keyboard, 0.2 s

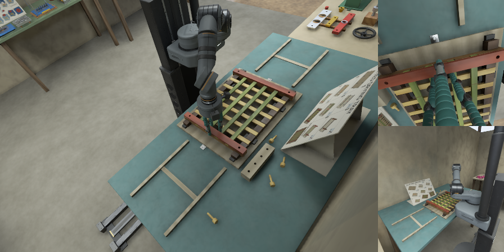R -36 821 604, 0 100 0, -97 0 25, 43. Base. Camera 869, -15 78 61, 98 18 0

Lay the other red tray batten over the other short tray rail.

> f1 z15
